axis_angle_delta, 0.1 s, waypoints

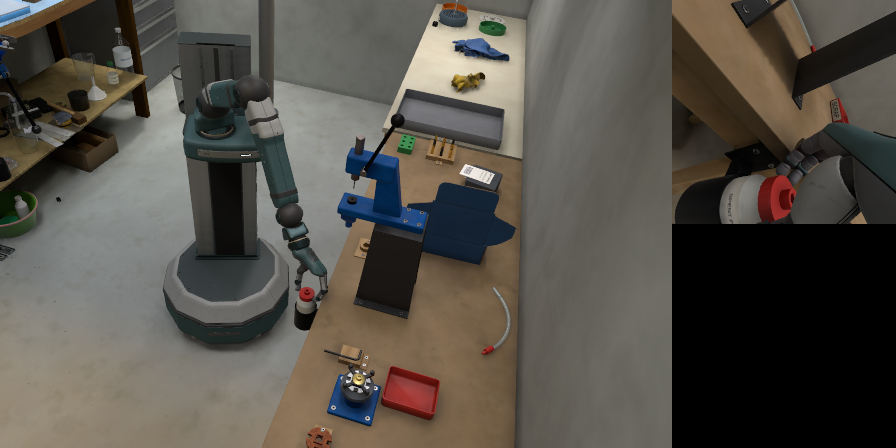R 652 300 -9, 31 -19 -93, 62 78 4, 51, tips 15 12 124, 21 78 125, 3 79 125. Base. Camera 1679 179 1169, -74 13 -66, 9 99 9

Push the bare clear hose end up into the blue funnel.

position: 0.1 0.1 0.1; rotation: 0.28 -0.94 0.18 0.1; gripper: 5.1; thumb: 0.0 0.2 0.0; index: 0.0 0.2 0.0; middle: 0.0 0.2 0.0
base: 0.0 0.0 0.0
